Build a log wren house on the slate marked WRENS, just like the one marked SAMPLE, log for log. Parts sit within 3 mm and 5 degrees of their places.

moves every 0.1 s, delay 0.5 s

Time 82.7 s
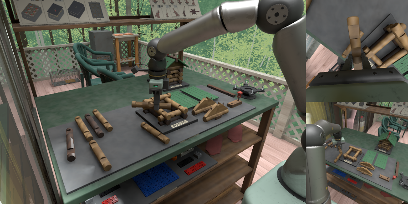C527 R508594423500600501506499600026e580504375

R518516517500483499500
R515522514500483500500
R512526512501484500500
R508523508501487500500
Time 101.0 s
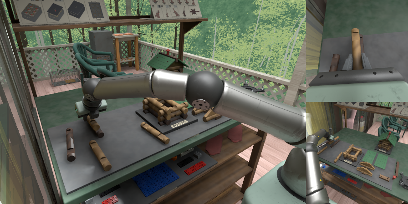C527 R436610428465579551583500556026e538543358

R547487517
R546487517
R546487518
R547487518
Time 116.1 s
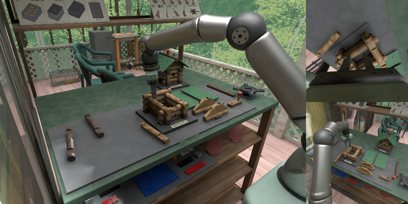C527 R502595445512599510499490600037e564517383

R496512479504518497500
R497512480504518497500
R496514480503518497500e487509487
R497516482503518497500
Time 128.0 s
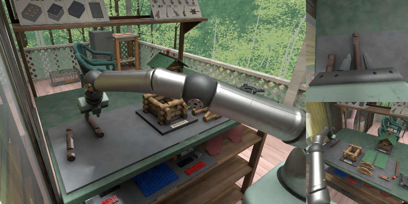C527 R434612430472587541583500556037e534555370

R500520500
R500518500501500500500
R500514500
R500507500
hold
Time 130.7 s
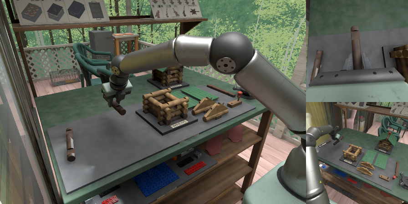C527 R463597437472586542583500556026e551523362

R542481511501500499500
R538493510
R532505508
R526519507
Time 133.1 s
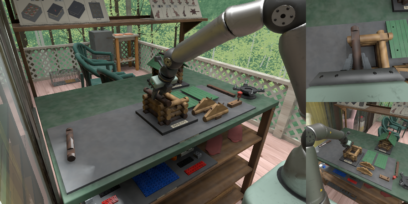C527 R505597447474586543583498555026e576504364

R500500499500500499511
hold
hold
hold
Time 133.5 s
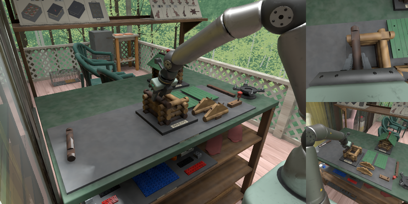C527 R505598447474586543583498555026e576504364

hold
hold
R500492500
R499484500
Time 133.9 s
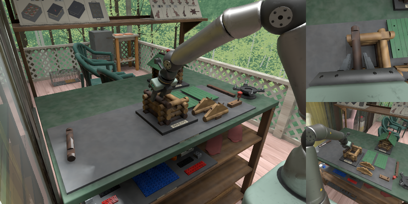C527 R505598447474587543583497555037e575504364

R496481498501501501500
R492483495
R483490489501501501500
R476499485502501501500
R467507479503502501500e477512482
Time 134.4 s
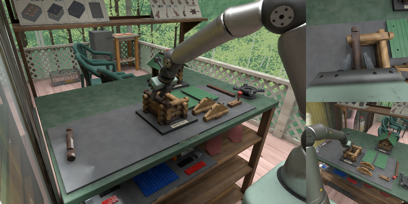C527 R505595447474587543583497556037e577503364

R462511475503503502500e472517478
R459513473503502502500e472519478
R459512474503502502500
R459512474503503503500
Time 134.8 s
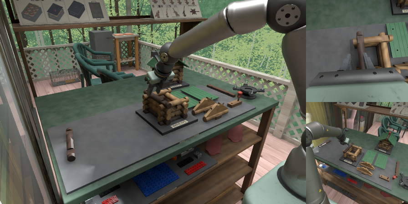C527 R498590443474585545584497554037e575504360

R459513474503503503500
R459512474503502502500
R459512474504502502500
R460512474504502502500
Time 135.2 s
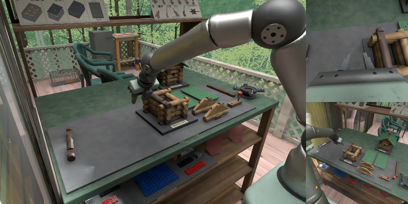C527 R481595431473583550586497551037e562512351

R459512473503502502500
R459512474503502502500
R460513474503502503500
R460513474503502503500
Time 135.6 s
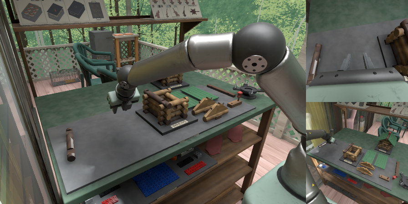C527 R462601420473579555588498547037e551524342

R459511475503502502500
R460510476503503502500
R463508477503502503500
R472504481502501502500
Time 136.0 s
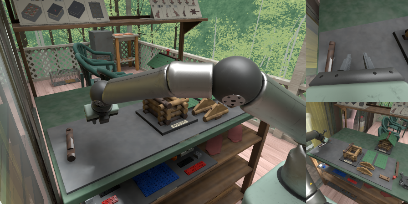C527 R442607406472575560590499543037e541540337

R482501488501501501500
R490500495501500501500
R496500498
hold
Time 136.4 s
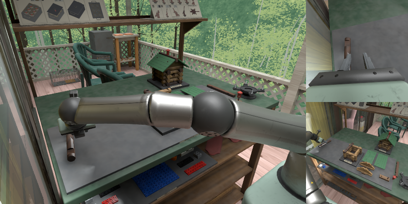C527 R427611397473572564592499540037e531561340

hold
hold
hold
hold
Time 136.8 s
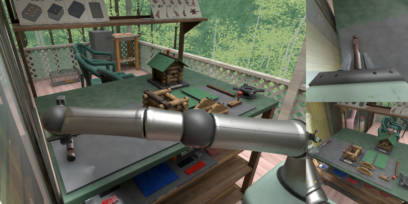C527 R422611393473571565592500539037e528571347

R500507500
R500514500
R500520500499500500500
R501522500
R501519500
R500514499
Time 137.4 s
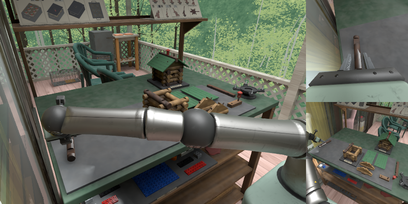C527 R422612394472571565592500539037e528571346

R500507500
hold
R500500500
R500501500500500500481
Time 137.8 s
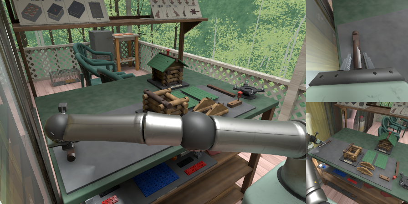C527 R422621394473571565592500539037e528573344

hold
hold
hold
hold
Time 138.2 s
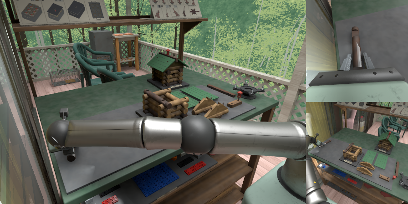C527 R422623393472571565592500539037e528574344

hold
R500492500
R501483501
R505475504
R511472507500499500500
R521474512
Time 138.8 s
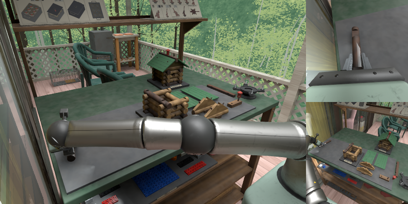C527 R422623393473571565592500539026e528574344

R531478518500499500500e519453475
R538480522500498500500
R542481524
R543481526500499499500
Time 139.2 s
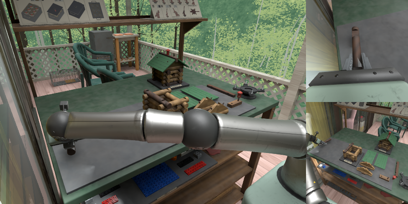C527 R425614395472571564592500540026e530564341

R542481526500498499500
R542481524
R542481524500499499500
R541480525501498499500
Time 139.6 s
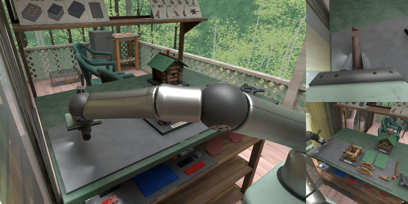C527 R440604404470571563591501542026e540543332

R542480526
R542481525500499500500
R541481525500498500500
R542481525500498499500
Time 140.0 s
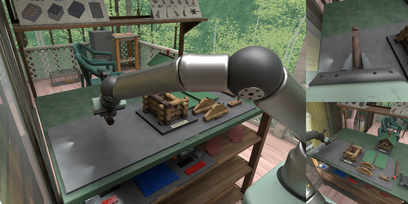C527 R459596415468571563589500545026e551526333

R542483525500498499500
R543486526
R544491526500498500500
R544497526500498500500
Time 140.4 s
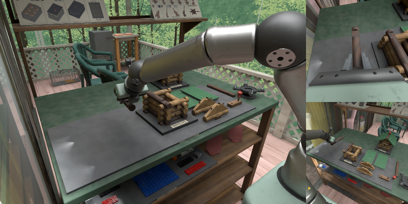C527 R477587427466571562588500548026e564513338

R544503527500498500500
R543509526500498499500
R542514525500498499500
R539519524500498500500
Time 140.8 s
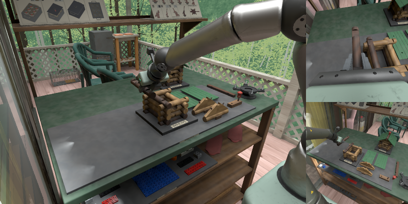C527 R497581438465571561586499551026e578502345

R536521522
R527517516500499500500
R517512509
R508506504
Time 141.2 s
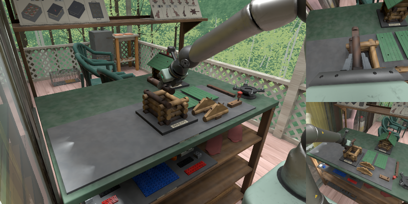C527 R516584450463571560585499553026e589497355

hold
hold
hold
hold
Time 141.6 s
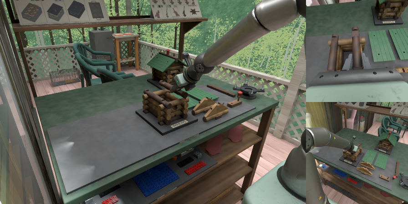C527 R528592457462571559584499555026e593496363

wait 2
R500503501500499501500
R500507501
R501508501499499501500
R500509500
R500508501500500500500
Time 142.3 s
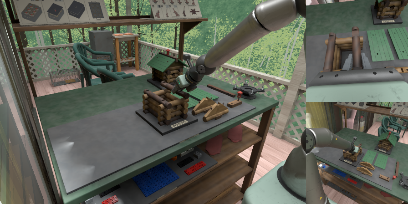C527 R528593457462571559583499555026e593496363

R499507499
hold
hold
hold
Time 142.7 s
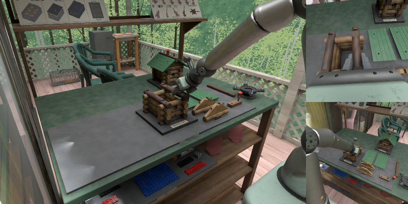C527 R529596458460571558583500556026e593497366

R500500500500500500511
hold
hold
hold
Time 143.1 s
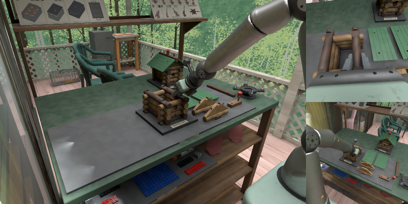C527 R528598457461571558583500556026e591497367

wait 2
R500492500
R500484500
R504480501498500499500
R509482504496500498500
R517491507494500495500
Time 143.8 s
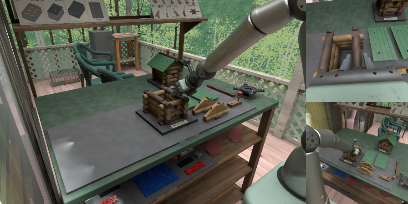C527 R529598457461571558583500556037e591497367

R524501509491500493497
R531507511487500491500e507501514
R535509512485500490500
R534510511485500490500
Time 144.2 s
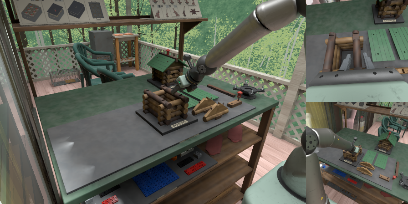C527 R530590458462573556583500556037e599495366

R537510512485500490500
R537509512485500490500
R537509512485500490497
R537509512485500490500
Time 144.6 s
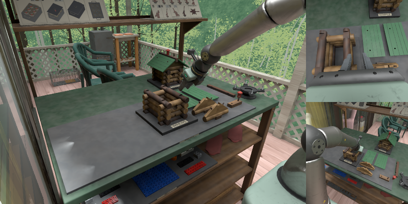C527 R541591462470585544583500556034e602495372

R537509513485500489496
R536509512485500489500
R536508512485501490500
R537508512486501490500
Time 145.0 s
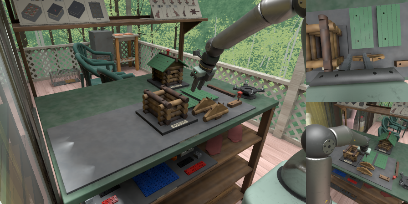C527 R557595467484596523583500556034e600498381

R537508512485500489497
R537507512485500489500
R537507512485500490500
R536507512485500490500
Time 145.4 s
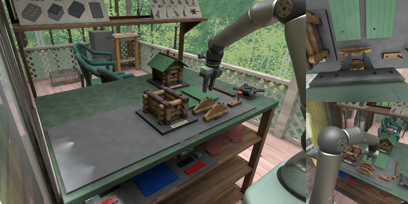C527 R576600473501600497583501556030e597504394

R536506512486500490500
R536506512486500490500
R537505512485500490497
R535504513485500490500
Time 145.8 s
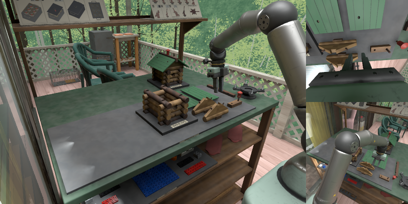C527 R590602478515596478583500556027e595515409

R533502512486500490500
R525501509490499492500
R516500505494499495500
R508499502497500498500
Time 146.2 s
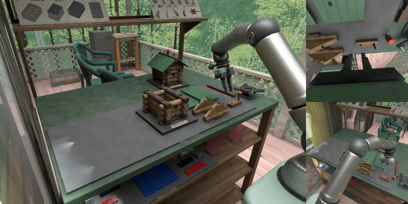C527 R606605483529586457583500556027e596529424

hold
hold
hold
hold
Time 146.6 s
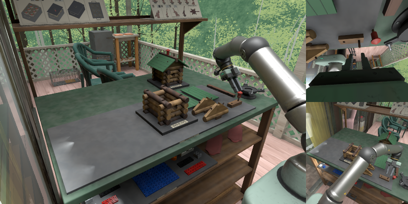C527 R619606488539572443583500556024e598542434

hold
hold
R499506501500497500500
R497511502500495500500
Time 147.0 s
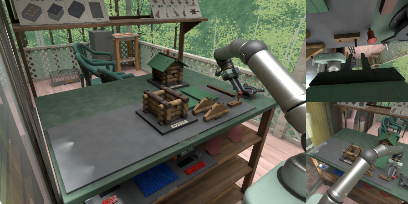C527 R620606488539571441583500556024e599543434

R496516503500495499500
R498519503500495499500
R499517502
R500513500
R500507500
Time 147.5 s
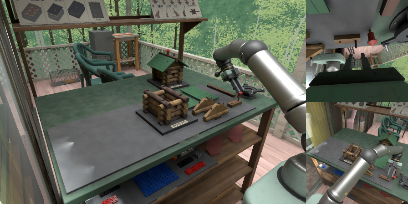C527 R620608489542571443581500559024e598543434

R500503500
hold
R500500500500500500476
hold
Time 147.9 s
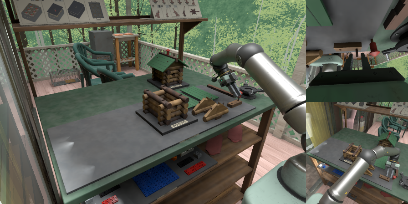C527 R619615489545570445578500563024e596546435

hold
hold
hold
hold
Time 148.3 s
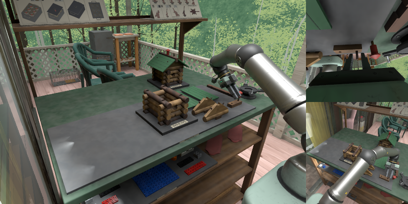C527 R619616489545570445578500563009e596546436

R500492500
R500482500
R497469497502500501500
R493461493503500502500
R487464487505500504500e495466477
R481474482508500506500e493460470
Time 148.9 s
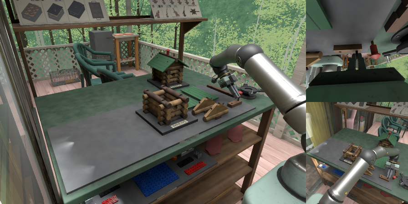C527 R619615489545570445578500563006e596546435

R473484475511501508500e495455461
R468492470513501510500
R465498468514501511500
R464500468515501512500
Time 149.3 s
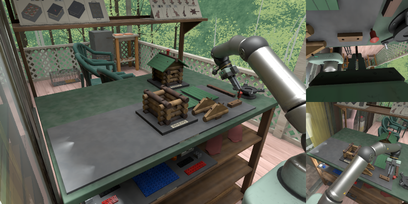C527 R616600486542575449578499563006e595535428

R464500468515501512500
R465499469514501511500
R465499469514501511500
R465499469515501511500
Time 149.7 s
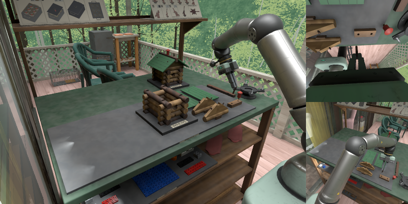C527 R602596474530588464579498562006e594515410

R465498468515501511500
R464498468515501511500
R464498469514501511500
R465497469514501511500
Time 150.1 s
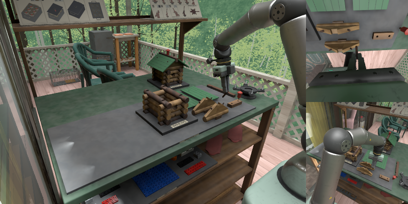C527 R585596458512599488580498560006e599501389

R465497469515500511500
R465497469515500511500
R465499471514501511500
R467501474514501511500
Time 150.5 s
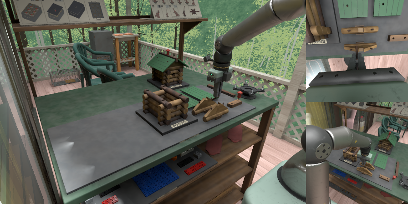C527 R571595446497600508581497558006e609493370

R471504482513501510500
R475507489511501508500
R478509493509501507500
R482510496508501506500
